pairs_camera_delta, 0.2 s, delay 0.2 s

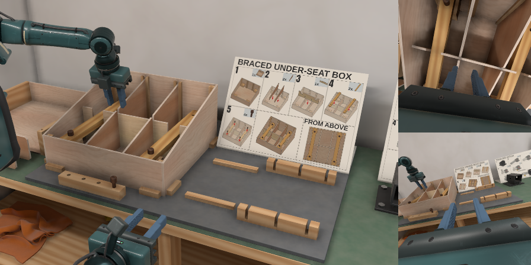R -95 167 888, 41 -40 82, 91 19 -36, 40. L -249 -92 1398, 7 75 65, 93 19 -32, 32. Base. Camera 723, 1 -90 -44

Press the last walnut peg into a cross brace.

R: position x=+0 y=+0 z=+0 | L: position x=+8 y=+54 z=-88 rotation rx=-3.9 ry=+7.4 rz=+5.5 | base forward=+0 left=+0 turn_left=+0.0
